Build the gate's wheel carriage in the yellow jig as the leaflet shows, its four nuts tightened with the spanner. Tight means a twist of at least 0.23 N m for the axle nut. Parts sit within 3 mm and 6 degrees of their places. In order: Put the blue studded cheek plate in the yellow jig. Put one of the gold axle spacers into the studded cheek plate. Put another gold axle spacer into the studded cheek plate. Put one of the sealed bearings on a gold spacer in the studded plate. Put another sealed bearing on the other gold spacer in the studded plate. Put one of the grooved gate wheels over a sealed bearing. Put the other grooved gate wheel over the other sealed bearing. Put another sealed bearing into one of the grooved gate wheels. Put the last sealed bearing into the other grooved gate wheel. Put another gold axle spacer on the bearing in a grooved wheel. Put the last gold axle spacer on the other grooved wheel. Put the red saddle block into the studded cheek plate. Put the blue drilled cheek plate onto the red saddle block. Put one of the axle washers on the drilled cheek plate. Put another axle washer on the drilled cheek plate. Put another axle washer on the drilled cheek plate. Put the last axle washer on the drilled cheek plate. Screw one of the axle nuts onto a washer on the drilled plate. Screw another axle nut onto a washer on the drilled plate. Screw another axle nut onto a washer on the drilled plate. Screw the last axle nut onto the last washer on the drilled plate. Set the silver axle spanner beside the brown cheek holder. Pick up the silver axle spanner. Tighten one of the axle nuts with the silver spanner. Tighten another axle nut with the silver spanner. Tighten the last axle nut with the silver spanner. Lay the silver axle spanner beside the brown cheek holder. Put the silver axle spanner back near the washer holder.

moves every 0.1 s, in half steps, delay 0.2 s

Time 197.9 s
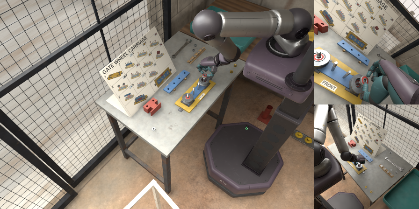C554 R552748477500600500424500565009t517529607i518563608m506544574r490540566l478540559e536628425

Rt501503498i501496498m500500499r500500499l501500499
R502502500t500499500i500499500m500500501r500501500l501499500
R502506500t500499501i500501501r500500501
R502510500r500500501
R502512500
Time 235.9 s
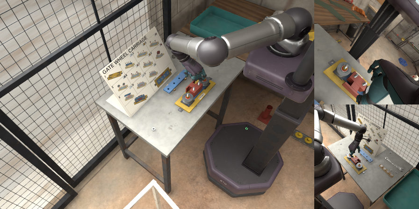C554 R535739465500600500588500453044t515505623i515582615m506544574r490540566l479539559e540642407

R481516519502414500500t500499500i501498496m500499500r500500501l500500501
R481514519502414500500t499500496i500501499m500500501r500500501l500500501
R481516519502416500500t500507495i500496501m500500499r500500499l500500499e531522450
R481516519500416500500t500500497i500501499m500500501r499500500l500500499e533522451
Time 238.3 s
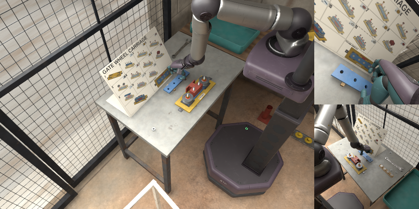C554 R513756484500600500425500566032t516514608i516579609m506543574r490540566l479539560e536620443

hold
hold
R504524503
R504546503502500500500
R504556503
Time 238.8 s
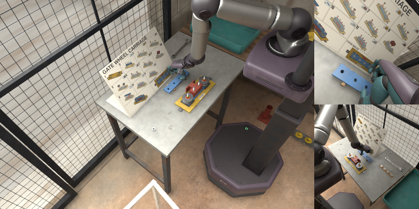C554 R513756483500600500424500565032t516514608i516579609m506543574r490540566l479539560e536620444

R502550500
R502536500
R504526501
R504514501
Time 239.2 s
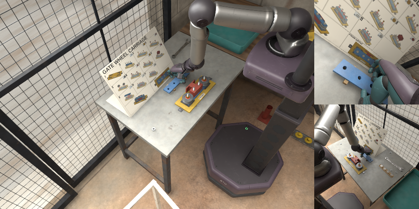C554 R513765484500600500424500565032t516514608i516579609m506543574r490540566l479539560e534628444

Rt501504498i501495499
hold
R502500500t500504498
R502500500t500501500i501495500
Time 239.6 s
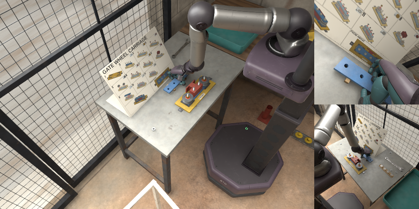C554 R513768484500600500424500565029t516516607i516577608m506543574r490540566l479539560e533632444

Ri501495500
Rt500504499i500497499
Rt500512497i501491496m500500498r500500498l500500498
Rt501519494i502484492m500500497r500500497l501500497
Rt501520494i503482492m500500497
R502494500t502520494m500500497r500500497l501501497
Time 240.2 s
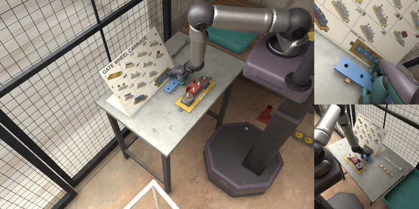C554 R513768484500600500424500565025t516519607i517573608m506543574r490540566l478539559e533632444

R502488500i503481492m500500497r500500497
R504470499m500500497l500500498
R507446495m500500497r500500497l500500498
R519426485
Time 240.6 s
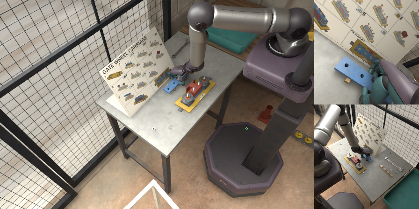C554 R513768484500600500424500565023t516520607i517573607m506544569r490540562l479540556e533632444

R535412472t502520493m501500497r500501497l500501498
R559418451e522424453
R581434433m500500497l500501498e521442439
R593454421m500501498r499501498e517464434
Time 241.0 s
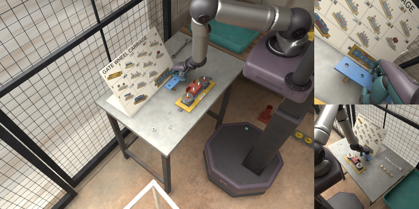C554 R515759482500600500424500565023t516520607i517572607m506544567r490540559l479540554e535622442

R595466421
R583474431
R566480446m500501499r500502499l500501499
R544486467
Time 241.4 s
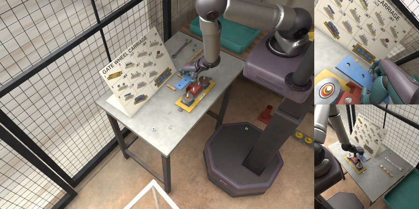C554 R530748469500600501424499565023t517520607i517573607m507544563r490541556l478541552e539613432

R523492484
hold
hold
hold
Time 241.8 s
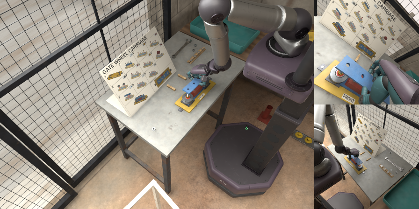C554 R539746462500600501424499565024t517520607i517573607m507545562r490543556l478542551e540613426

R502498498501500496500
R502502498503500494500
R501506496504500490500
R503508496504500489500
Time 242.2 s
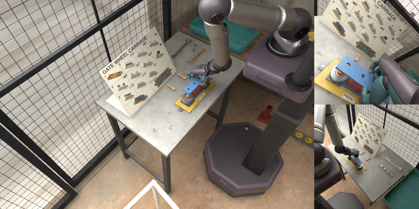C554 R539746462500600500424500565024t517520607i517573607m507545562r490543556l478542551e540612426

R500506498504500489500
R502504498504500490500
R502502498503500494500
hold
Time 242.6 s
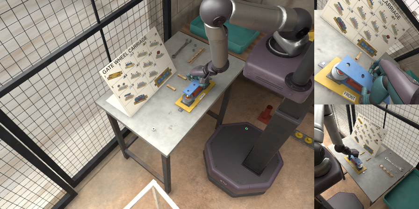C554 R539748462507600503424503565024t517520607i517573607m507545562r490543556l478542551e541613423

hold
hold
R502502500
R502510502502500502500
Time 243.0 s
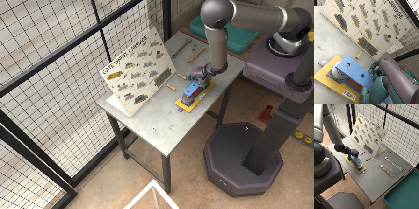C554 R539749461509599504424504565024t517520607i517573607m507545562r490543556l478542551e541613421

R502514502
R502516500
R502518500
R504524501
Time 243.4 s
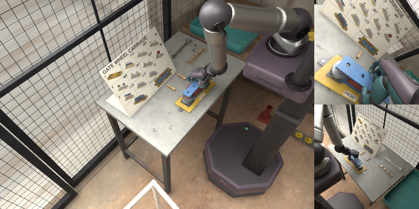C554 R539751462508600505424503565024t517520607i517573607m507545562r490543556l478542551e540616420

R502522500
R502520500
R502510500
hold
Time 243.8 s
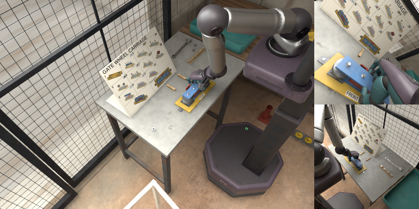C554 R539755462508600505424503565024t517520607i517573607m507545562r490543556l478542551e538620421

hold
R504504499498498500500t500515495i502486495
R504500499t500505499i501495499
R504484499t500499500i500500501
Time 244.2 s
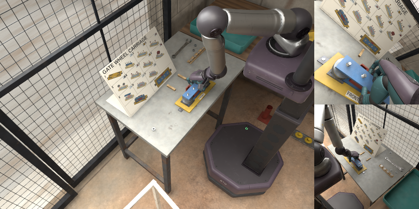C554 R539756462508600505424502565024t517520607i517572606m507545562r490543556l478542551e538622421

R502466500t499497500i499502501
R502450500t499496500i499504500
R504446501m500499502r500499501l500499501
R504462501m500499506r500499502l501497503
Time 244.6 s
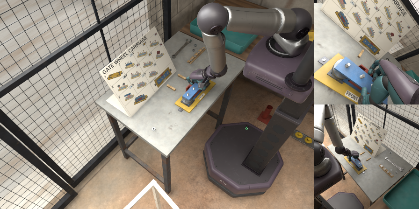C554 R539754462508600504424503565026t517519607i516574607m507545562r490543556l478542551e538619421

Ri500501500r500498506l501498505
Ri500501500m500500506r500499504l500499503
Rm500500506r500497504l500501504
Rr500498503l501499504
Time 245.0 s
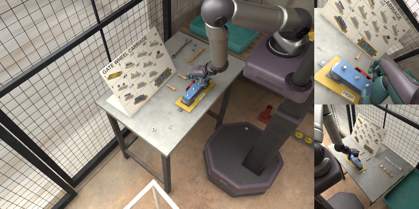C554 R539747462508600504424503565031t516515607i516578607m507544568r490541560l478540554e541612422

Rm500499503r500499503l501499504
R502498514t501510499i501490501m500500502r500501504
R503500543500500502500t500505500i501496500m499500500r500501502
R501502577499502504500t500501499i500497500m500500501r500501502
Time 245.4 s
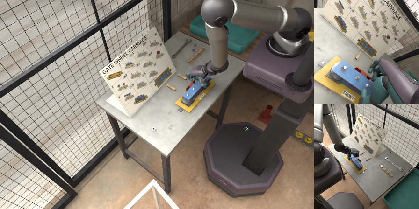C554 R539747462508600504424503565031t516515607i516578607m507544573r490539563l479539558e541612422

R502504606t500502500i500496500e482512604
R501502622497500504500t500502499e489510622
R502502628497500506500t500503500
R504502631t500503500i500499500
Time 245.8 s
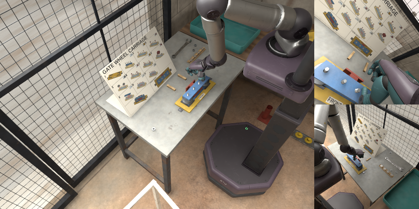C554 R539748475507600504424502565021t516521607i517571608m507544574r490540566l479539559e539613433

R504504631497500506500t500507498i501493497m500500498r500500498l500500499
R504504631497500506500t501502500i500500499m499500500r499500500l500500501
R504502631t501503499i501497499m500500499r500500499l500500499
R504502631499502506500t500498501i499504502m500500501r500500501l500500501
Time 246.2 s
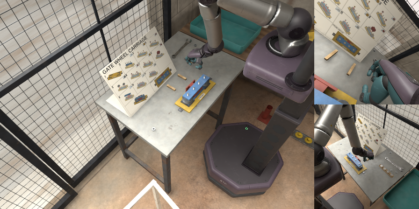C554 R538749497504600502424502565013t516527606i518565606m507544574r490540565l479539559e539614456

R504504631
R503518614499502506500e535524591
R504536584i500501500e523544569
R504542549e509546542
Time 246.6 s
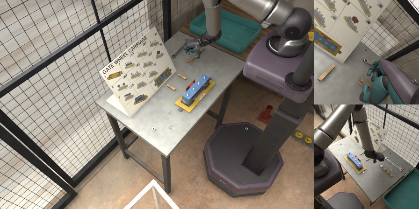C554 R538750520501600501425500566015t517526606i517568608m506543574r490540566l478539560e546615477

R502530523e501534520
hold
hold
hold
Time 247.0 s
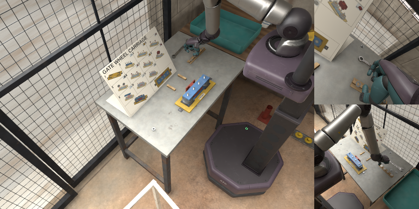C554 R538756529500600500425500566016t517525607i517569608m506543574r490540566l478539560e548621486

hold
hold
hold
R500498498
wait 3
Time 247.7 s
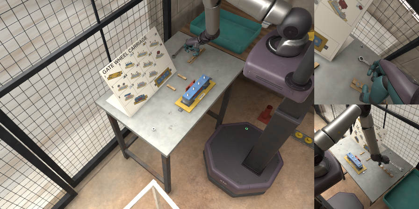C554 R538756529500600501425500566016t517525607i517569608m506543574r490540566l478539560e548622486

hold
R504522499500498500500
R506546499498498500500
R506556499
R506550499
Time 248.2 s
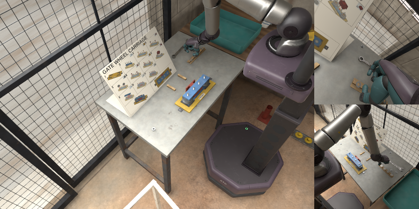C554 R538756529500600501425500566016t517525607i517569608m506543574r490540566l478539560e548623486

R504536499
R504526499
R502514500
Rt501505500i501495500
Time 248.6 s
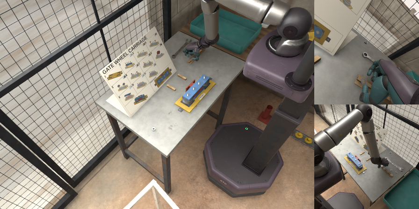C554 R539765528500600500424501565016t517525607i517569608m506543574r490540566l478539560e547631488

R502502500
Ri501495500
R500500498i500495500
Rt500501500i500495500
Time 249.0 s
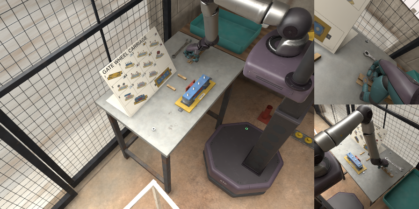C554 R539768528500600500424500565011t517529607i518565608m506543574r490540566l478539560e547633488

Rt500502500i500495500
R502500500t500503500i501495500
Rt500501499i500498499m500500499r500500499l501500499
Rt500503497i501497497m500500497r500500497l501500497
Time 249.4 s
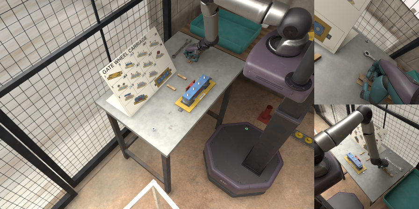C554 R539768528500600500424500565007t518530607i518560608m506543574r490540566l478539560e547633488

hold
Rt500505498i501495498m500500497r500500497l501500497
R502496500m500500497r500500497l501500497
R502490498
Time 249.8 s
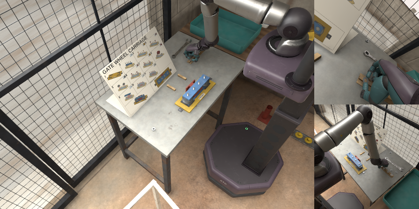C554 R539768528500600500424500565006t518531606i518561608m506544572r490540564l479539558e547633488

R499480492i501494498m500500497r500500497l500500498
R492466478
R481458456m500500497r500501498l500501498
R469454430e471456430
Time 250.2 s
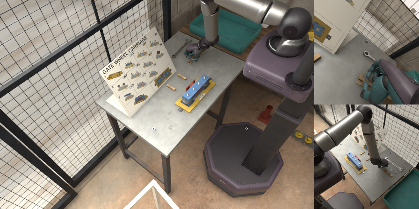C554 R539766528500600500424500565006t518531607i518560609m507544569r490540561l479539555e547632488

R463458408
R460460392m500501498r499501499l500501499
R461464384
R466468377
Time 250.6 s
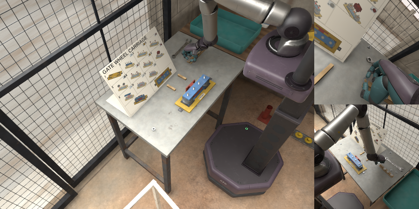C554 R534759518500600500424500565006t518531607i518560609m507544566r490541559l479540553e543625478

R473472376r500501499
R479472373
R485476372
R492476371e500478370
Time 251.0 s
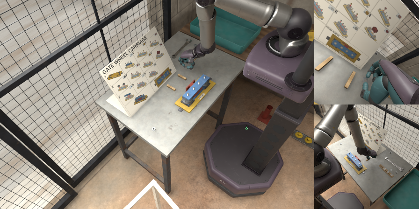C554 R527754497500600500424500565007t518531607i518560609m507545564r490541558l479541552e539618459

R498480370
R502480370
R508484373
R510486380
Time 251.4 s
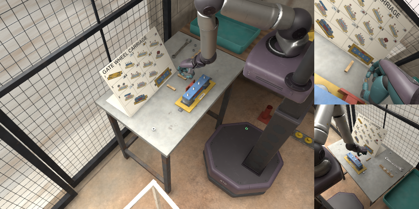C554 R525750475500600500424500565007t518531607i518560609m507545564r490542557l479541552e538614437

R509488398
R507490424
R506494452
R504496476
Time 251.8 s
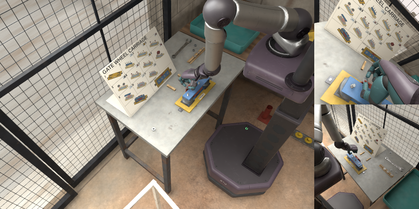C554 R526747454500600500424500565007t518531607i518560609m507545564r490542557l479541552e543611417

hold
hold
hold
R502500500
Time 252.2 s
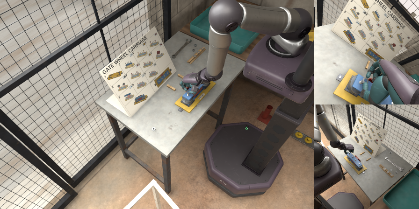C554 R527746448500600500424500565007t518531607i518560609m507545564r490542557l479541552e546610411

R502504500
R502508500
R502512502
R502512502
R502512502
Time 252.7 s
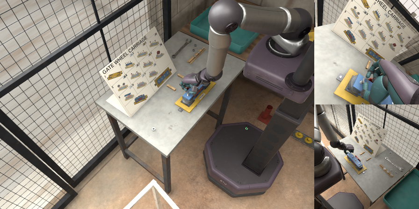C554 R527747448500600500424500565007t518531607i518560609m507545564r490542557l479541552e545611411

R502510500
R502510500
R502510500
R504510501
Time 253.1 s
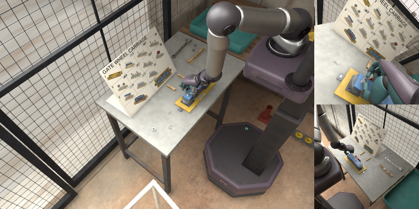C554 R526749448500600500424500565007t518531607i518560609m507545564r490542557l479541552e544613411

R504508501
R502510500
R502512500
R502514500
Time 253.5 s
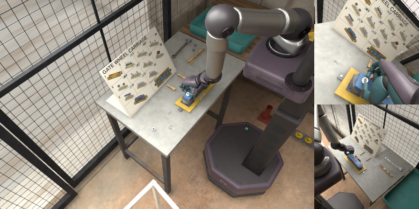C554 R527751448500600500424500565006t517531607i518560609m507545564r490542557l479541552e543615411

R502514498
R502498500
hold
hold
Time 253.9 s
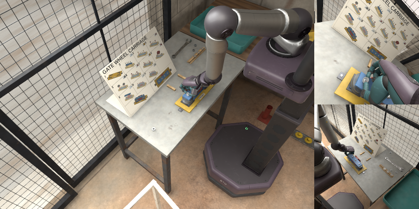C554 R527753448500600500424500565005t517532606i519559607m507545564r490542557l479541552e543616411

hold
hold
Rt502503498
R500496500
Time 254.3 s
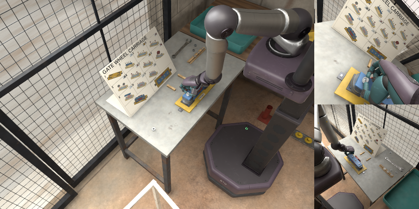C554 R527752448500600500424500565005t517532606i518559608m507545564r490542557l479541552e543616412

R500492500
R500486498
R500484498
R502484498t499503499i500497499
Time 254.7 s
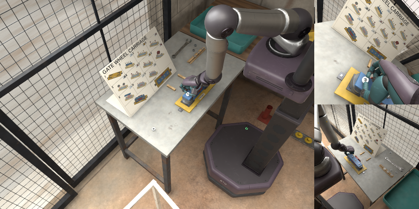C554 R527752448500600500424500565005t518532606i519559608m507545564r490542557l479541552e543615412

Rt499502502i500498502m500499509r500498508l500498507
Rt499503502i500497502m500499510r500498509
Rt499503501i500497501r500499507
Rt499504501
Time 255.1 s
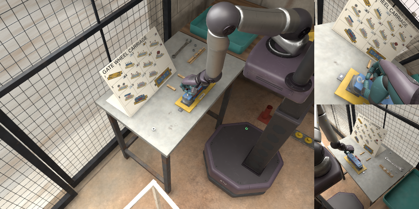C554 R526749448500600500424500565000t518536605i519554607m507544566r490541559l479540553e544613411

Rt500495500i499510500l501500501
R500498498t500488501i498516500
R497500495t500487501
R493500491t500492501
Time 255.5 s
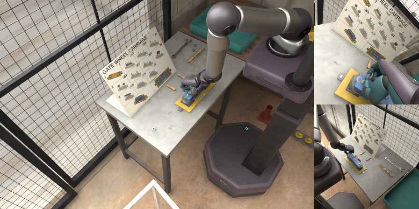C554 R526749448500600500424500565000t517538607i519553608m507543574r490540566l478539559e544613411

R492502488t500497499
R494506489
R495512491
R499514496
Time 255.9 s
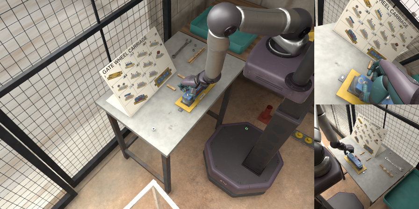C554 R525749447500600500424500565015t517526608i517567608m507544574r490540566l479539560e545613410

R500514498
R502514500
R502514500
hold
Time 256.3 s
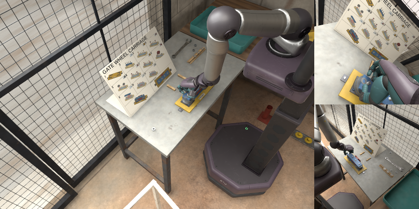C554 R524752445500600500424500565015t517526606i517568608m507544574r490540566l479539560e544615409

hold
hold
Rt500501500i500498499
R502500500t500505500i501495500
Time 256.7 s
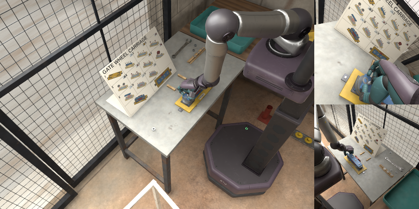C554 R524754445500600500424500565015t517526606i517568608m507544574r490540566l479539560e544617409

Ri501495500
Ri500495500
R502500500t500502500i500495500
Rt500502500i500495500
Rt500502500i500495500
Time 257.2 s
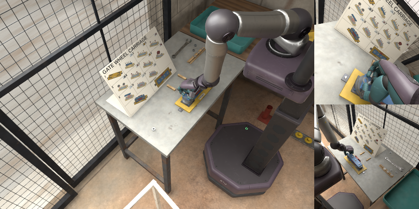C554 R524754445500600500424500565008t517530606i518562608m507544574r490540566l479539560e543617409

Rt500500499i500499499
R502500500502500500500t501503498i501497498m500500497r500500497l500500498
hold
Rt501504498i501495498m500500497r500500497l501500497
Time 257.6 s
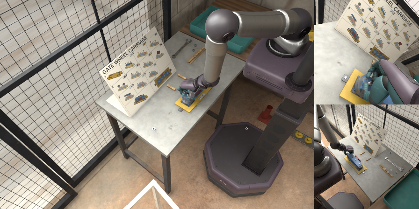C554 R524754445500600500424500565006t517530607i518559608m507544574r490540566l479539560e543617409

Rt500503498m500500497r500500497l501501497
R504496501m500500497r500500497
R504488501m500500497r500500497l500500498
R504478501m500500497r500500497l500500498
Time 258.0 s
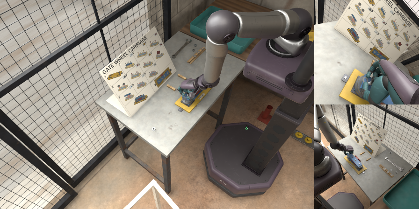C554 R524754445500600501424500565006t518531607i518560608m507544570r490540562l479539556e544617408

R504470503
R507472505m500500497r500501498l500501498
R514480513
R518492515
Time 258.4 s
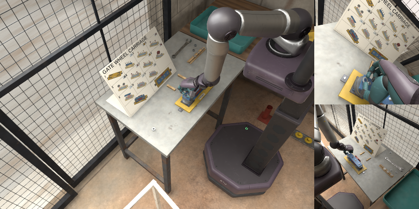C554 R524751445500600501424500565005t518532607i518560609m507544567r490540559l479540554e545615408

R516502513m500501499r500502499l500501500
R511504508
hold
hold
